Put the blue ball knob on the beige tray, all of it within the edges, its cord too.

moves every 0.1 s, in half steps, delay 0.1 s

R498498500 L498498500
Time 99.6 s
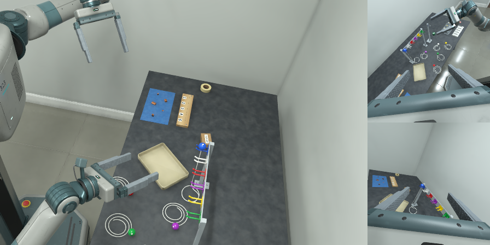C547 R496730412575521563566470431128e394767325 L457698503537578450416504445128e428693606

L504504497
L513512492500498500491
L534526483500496498500
L558544471497492496492
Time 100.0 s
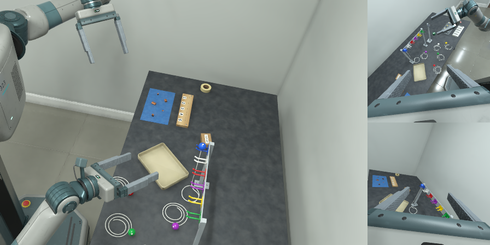C547 R496730412575521563566470431128e394767325 L459700502537578450417504445119e429694605

L581560461495486495500
L596572455495482493493
L604576452495478493500
L606580450495474491492
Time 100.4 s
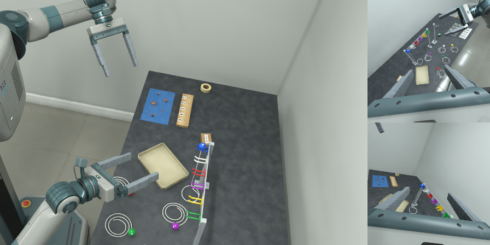C547 R496730412575521562566471431128e394767325 L474711495543576452422505438104e436704599

L608580449492472489500
L608580449492470489492
L608578451492468487500
L608578451492468487492
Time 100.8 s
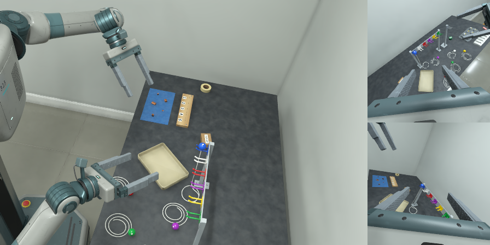C547 R496730412575521562566471431128e394767325 L492724487554572457433506426088e443717589

L610578451490466487500
L610578453490464487493e527580423
L610578455490462485500e522578420
L611578457490462485492
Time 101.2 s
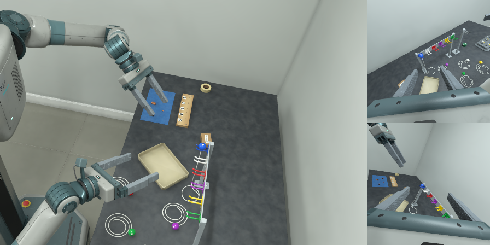C547 R496730412575521562566471431128e394767325 L511737479566566465449505414073e448730576

R496498501 L609578459490462485500
L609578461490460485493
L598570467492464485500
L583556471492470487500e519528436
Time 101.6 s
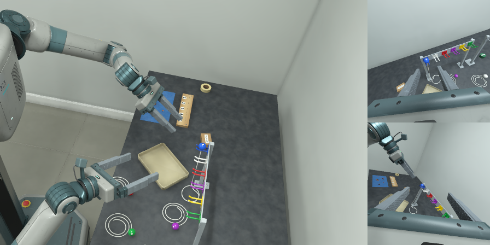C547 R496730412575521562566471431128e394767325 L529750472577560477469503405058e451743562

L565544476494474489500e542456473
L556536483495478491500e562392497
L547528491495482493500e565370500
L538524498495486495497e552386496
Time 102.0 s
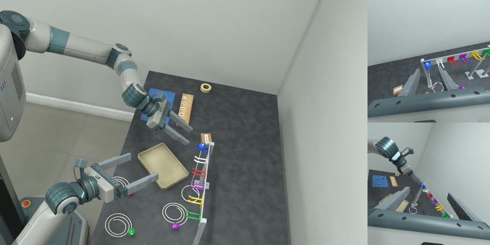C547 R496730411575521562566471431128e394767325 L540758468583554486483501401058e459731558

L523514503498492498497e532428495
Le516464496
hold
hold
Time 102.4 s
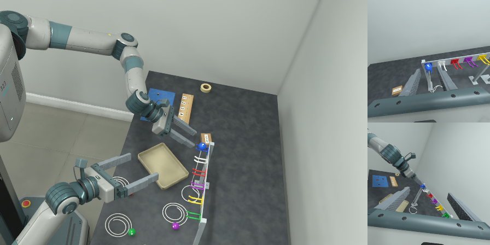C547 R496730411575521563566471431128e394767325 L542759468584554488486500401055e462722558

hold
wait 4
L494496503
hold
hold
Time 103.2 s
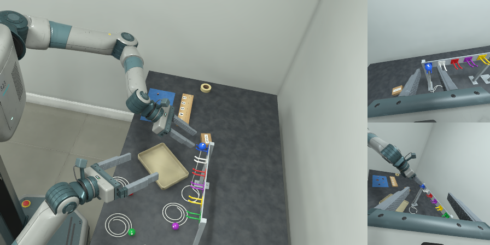C547 R496730412575521563566471431128e394767325 L542759468583554488486500401055e462722558

L496496503
hold
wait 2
L504502501
L512510502e503498493
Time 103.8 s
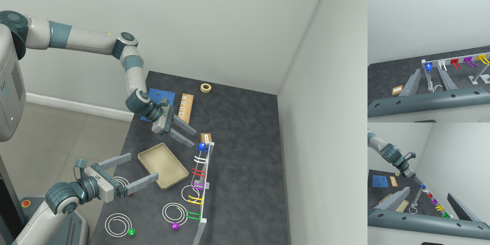C547 R496730412575521563566471431128e394767325 L542759468583554488486500401055e462722558

L528522500e508492487
L542530498e513486480
L550534494e515488476
L552532494498500498500e514490474
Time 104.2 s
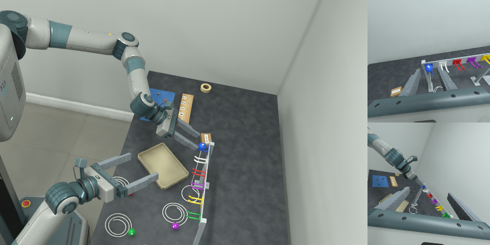C547 R496730412575521562566471431128e394767325 L548764467583554488486500401055e464721555

L542526498
L528518498
L514508500500500500500
hold
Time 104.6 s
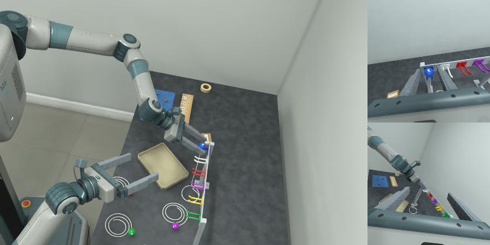C547 R496730412575521563566471431128e394767325 L555768467584554488486500401055e465720552

hold
L498498502500500500460
L498498502500500500460
L498498502500500500460
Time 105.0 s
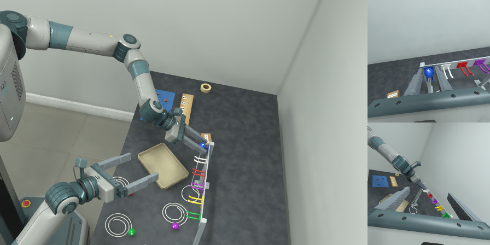C547 R496730411575521563566471431128e394767325 L555768466583554488486500401028e465720552

hold
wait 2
L496484503
L492466503
L481434505
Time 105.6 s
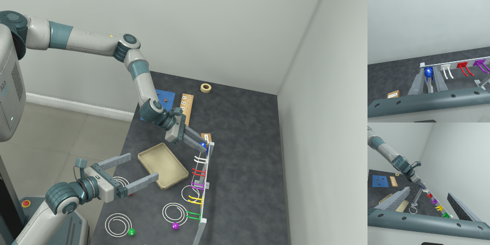C547 R496730411575521563566471431128e394767325 L554765467583554488486500401027e466719552

L468406505500502498500e506448523
L455380507500504498500e503434534
L447370508500508498500e502420538
L443362509500508500500
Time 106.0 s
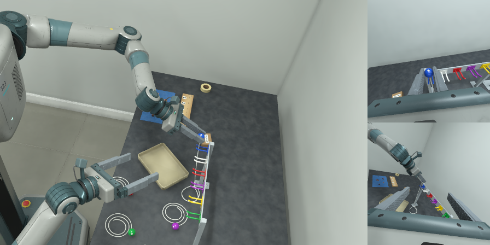C547 R496730411575521563566471431128e394767325 L548747467584553486483500401027e466710557

L445360508500508500500
L453356507500508500500
L464354505500508498500e496414525
Re504498501 L479350505500508498500e495406519
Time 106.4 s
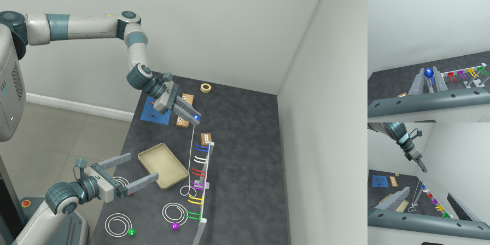C547 R496730412575521563566471431128e394767325 L541726468583552482479500402027e466696563

L486348504500508498500e494402513
L489350506500510498500e490408514
L485350510500510498500e485414519
L475354524498510498500e476420528
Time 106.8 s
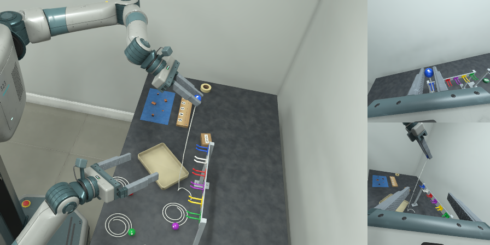C547 R496730411575521563566471431128e394767325 L539702469583551478474500403027e464680565

L465356536498508498500e467420537
L458360543498508498500
L458364543500508498500
L460380541500508500500
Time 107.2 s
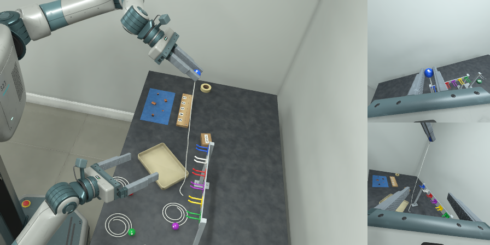C547 R496730412575521563566471431128e394767325 L534679475582550474470500405027e458668572

L463400536500508500500
L465430534500508498500
L465458536500508498500
L464480540500510498500
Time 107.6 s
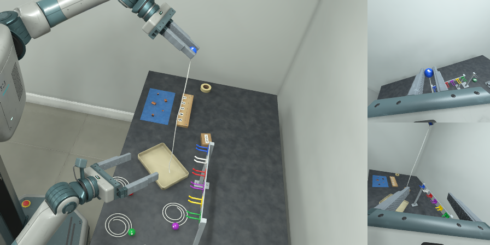C547 R496730411575521563566471431128e394767325 L528665481581550470465500406027e453662577

L460492542500510498500
L460496542500508498500
L461500538500508498500
L472498529e473506532
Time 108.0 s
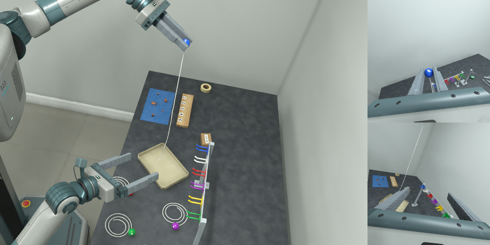C547 R496730412575521563566471431128e394767325 L522665487580549466461500408027e447664586

L480498517
hold
hold
hold
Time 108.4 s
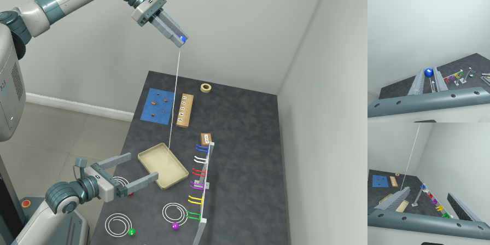C547 R496730412575521563566471431128e394767325 L520665489580549465460500409027e445664588

hold
hold
hold
hold
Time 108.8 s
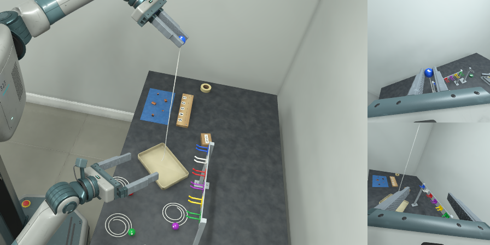C547 R496730412575521563566471431128e394767325 L520665489580549465460500409027e445664588

hold
hold
hold
hold
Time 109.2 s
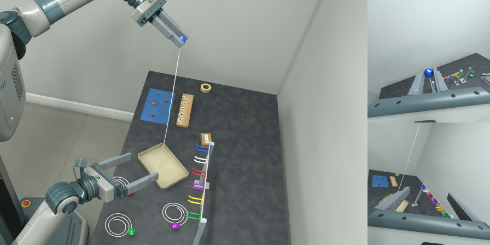C547 R496730412575521563566471431128e394767325 L520665489580549465460500409027e445664588

hold
hold
hold
hold
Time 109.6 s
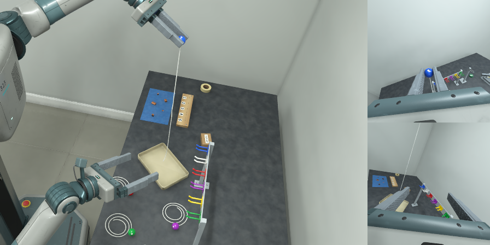C547 R496730412575521563566471431128e394767325 L520665489580549465460500409027e445664588

hold
hold
hold
hold
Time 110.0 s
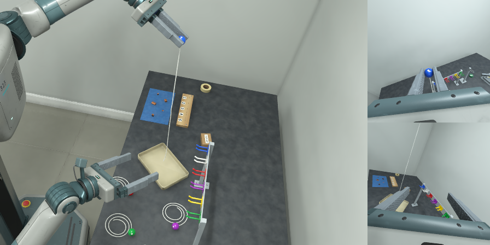C547 R496730412575521563566471431128e394767325 L520665489580549465460500409027e445664588

hold
hold
hold
hold
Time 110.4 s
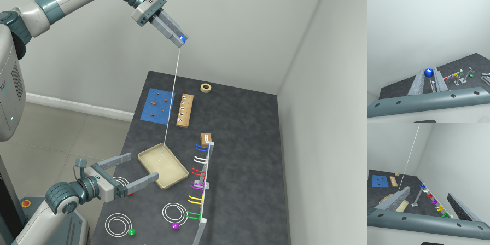C547 R496730412575521563566471431128e394767325 L520665489580549465460500409027e445664588

hold
hold
hold
hold
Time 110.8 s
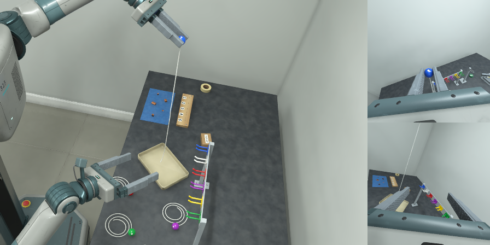C547 R496730412575521563566471431128e394767325 L520665489580549465460500409027e445664588

hold
hold
L496516501
L496536501
L498574500
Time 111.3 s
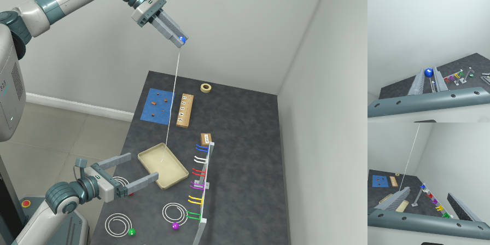C547 R496730412575521563566471431128e394767325 L520667489580549465460500409027e445666589

L498604500500502502500
L498630498500504502500e497578523
L498642500500506502500e493580521
L496646499500506502500
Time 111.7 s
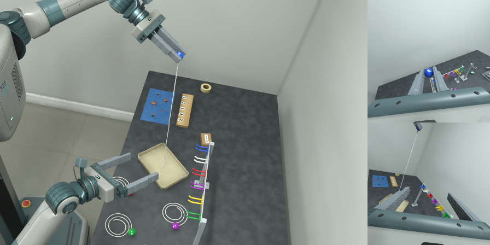C547 R496730412575521563566471431128e394767325 L520686489579549464458500409027e444677592

L496648499501506504500
L496648499503506504500
L498648498503506504500e488588514
L496648499502506502500e485586510
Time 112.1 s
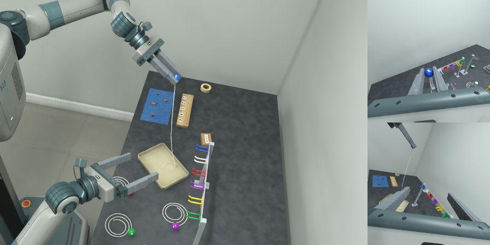C547 R496730412575521563566471431128e394767325 L521711489577551461455500411027e443692594

L496648499500506502500e481584511
L496648499500506502500e481586507
L496648501501506504500
L496648501503506504500
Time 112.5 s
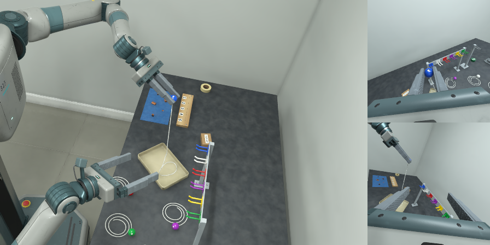C547 R496730412575521563566471431128e394767325 L520735489575553459452500412027e440706595

L496648501503506504500e479586495
L496648499502506502500e479582493
L496648499502506502500e478578491
L496648499502506502500e480576487
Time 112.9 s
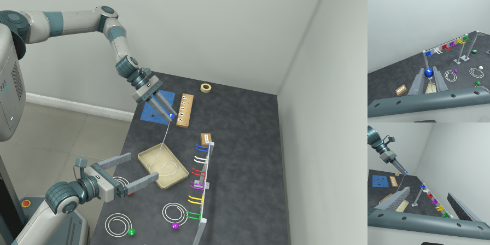C547 R496730412575521563566471431128e394767325 L520764488572555457449500414027e437719595

L496648501502506502500e478578485
L496648501500506502500e468594478
L494648499500506502500e457612472
L496646499500506502500e446624464
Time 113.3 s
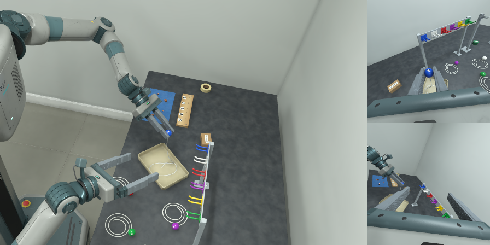C547 R496730412575521563566471431128e394767325 L520785488570556455446500416027e432734592

L496646501502504502500e441626456
L494646503502504502500e438622451
L493648505502504502500e439614446
L491646505502504502500e441604444
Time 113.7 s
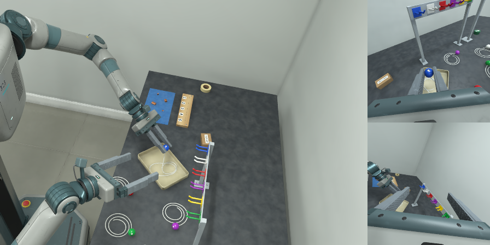C547 R496730412575521563566471431128e394767325 L520810488567557453443500418027e422754584

L489642508502506502500e445592442
L491622507502506502500e457574446
L493600505e471556454
L496564503500502502500e483538466
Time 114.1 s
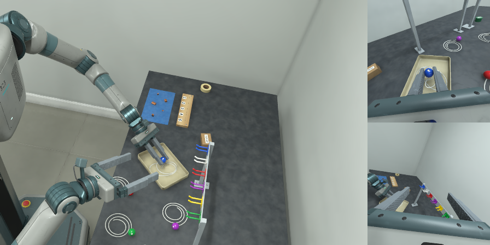C547 R496730412575521563566471431128e394767325 L519831489565559451440500420027e414767576

L496536501e488524475
hold
L498502500
L498500500
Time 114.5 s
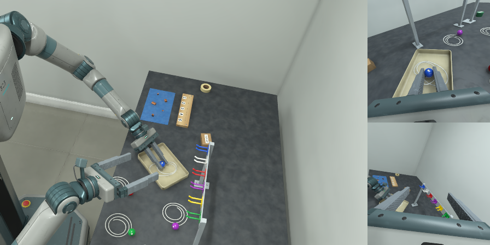C547 R496730412575521563566471431128e394767325 L518836489564559451440500420027e412770573

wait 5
L500498500
hold
hold
hold
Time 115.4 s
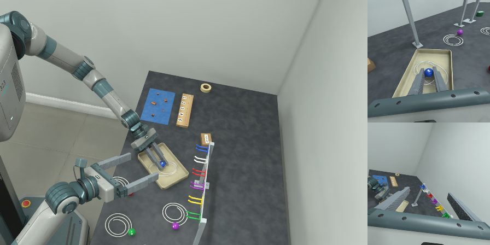C547 R496730412575521563566471431128e394767325 L519836489564559451440499420027e413770573

L498498500500500500532
hold
hold
hold
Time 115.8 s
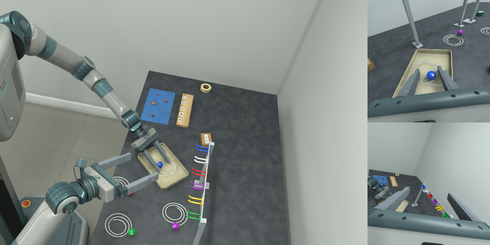C547 R496730412575521563566471431128e394767325 L519836489564559451440499420059e413770573

L496496501
L494488503
L491478505
L484460513
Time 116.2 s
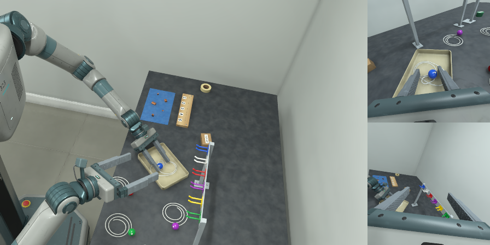C547 R496730412575521563566471431128e394767325 L518835489564559451440500420059e412770574

L473442520500500498529
L456428533
L443422541500500500540e460466567
L440424544e460462569
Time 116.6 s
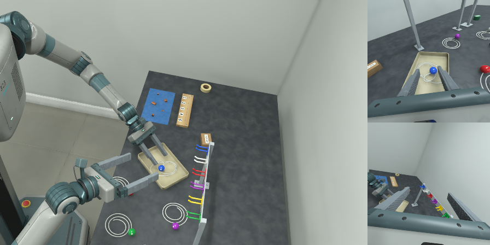C547 R496730412575521563566471431128e394767325 L512825494564559452440500420059e406767581

L443434541e463462562
L456452531e468470545
L469468521e478478532
L479482511
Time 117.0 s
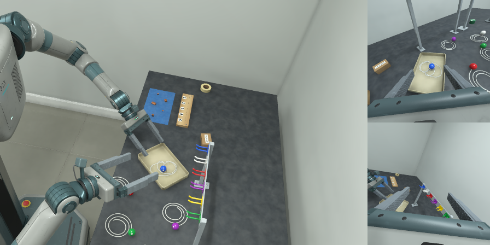C547 R496730412575521563566470431128e394767325 L505816500564559452440500420099e401761590

hold
hold
hold
hold
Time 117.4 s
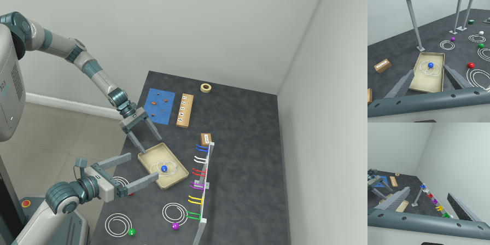C547 R496730412575521563566471431128e394767325 L504815500564559451440500420099e400761591

hold
hold
hold
hold
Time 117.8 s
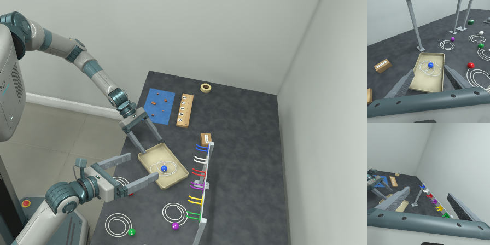C547 R496730412575521563566471431128e394767325 L504815500564559451440500420099e400761591

hold
hold
hold
hold
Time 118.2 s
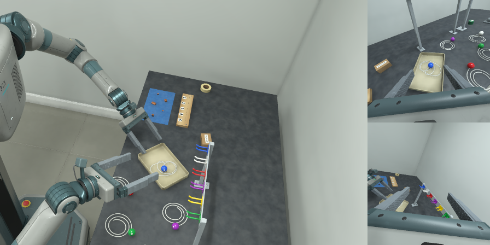C547 R496730412575521563566471431128e394767325 L504815500564559451440500420099e400761591

done
